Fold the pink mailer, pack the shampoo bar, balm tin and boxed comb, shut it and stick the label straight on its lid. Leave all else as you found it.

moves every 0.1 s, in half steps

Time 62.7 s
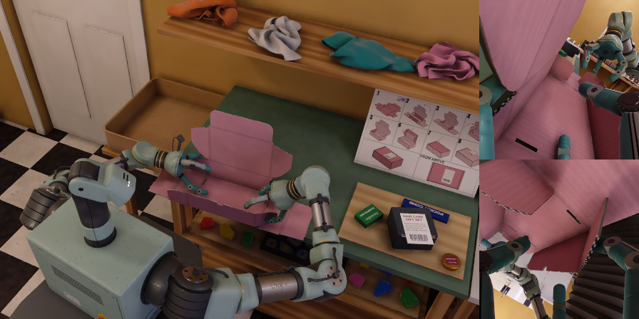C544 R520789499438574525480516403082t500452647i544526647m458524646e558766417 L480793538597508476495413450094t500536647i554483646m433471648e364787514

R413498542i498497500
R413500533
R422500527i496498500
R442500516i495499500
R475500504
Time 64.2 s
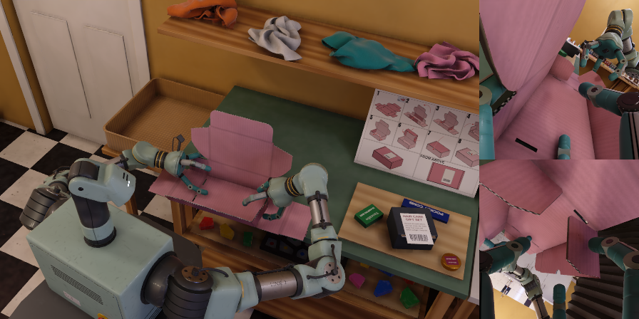C544 R520789500438574526479516403080t500452647i542524647m458524646e558766418 L480793538597508475495413450094t500536647i554483646m433471648e364787514

R511498498494512499500t500492500i507504500m493504500
R531498495483536495500t500483500i515508500m485508500
R548496490471558493500t500482500i516509500m484509500
R559496490465570492500i511506500m489506500
R561496488465576492500
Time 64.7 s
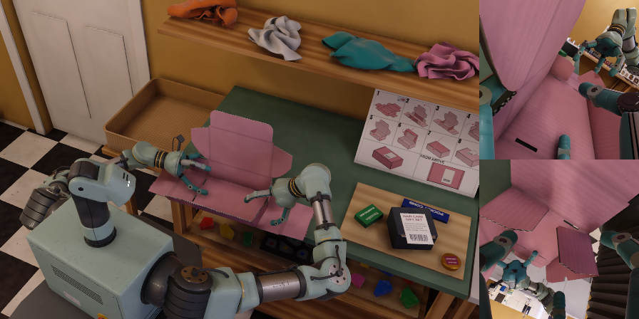C544 R527789499448580530455504411115t500434647i557533647m443533647e561762414 L480793538597508475495413450094t500536647i554483646m434471648e364787514

R561498488465576492500
R560500484468578494500
R556506480474578497500
R554512473480580498500
R552518469484582501500
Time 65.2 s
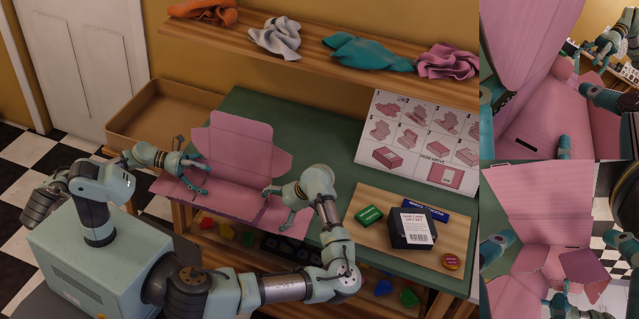C544 R540790495470589535414491450118t500433647i558533647m442533647e565754407 L480793538597508475495413450094t500536647i554483646m433471648e364787514

R551520466486584500500
R551522464488584500500
R549522464488584500500
R549520466487584502500
R549520466487582502500
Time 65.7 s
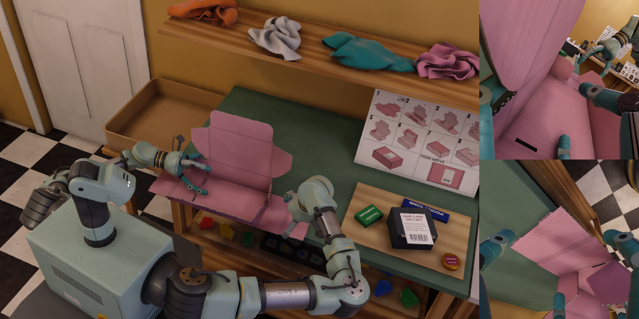C544 R552795488493592538401488510118t500433647i558533647m442533647e567751398 L480793538597508475495413450094t500536647i554483646m434471648e364787514

R551520466488582500500
R541518473490568500500
R527510484494544499500
R511504494
hold
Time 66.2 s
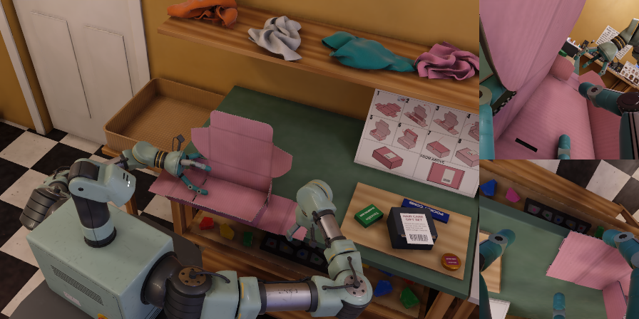C544 R559798483507594532414490550118t500433647i558533647m442533647e568749396 L480793538597508475495413450094t500536647i554483646m433471648e364787514

hold
hold
R498488522506478489500t500505500i497498500m503498500
R496476544512456476500t500513500i490494500m510494500
R495466562518440467500m510494500
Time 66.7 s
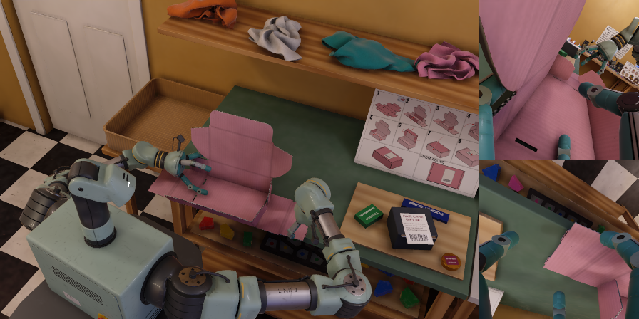C544 R560796487510592537408495538104t500441647i553530647m448530647e567750397 L480793538597508475495413450094t500536647i554483646m433471648e364787514

R494462568520434465500i490494500m510494500
R494462570521434463500t500504500i492495500m504498500
R496462570521434463500t500503500i496498500m504498500
R496466570521434463500t500504500i496498500m504498500
R500468571520436465500t500498500i496498500m505497500
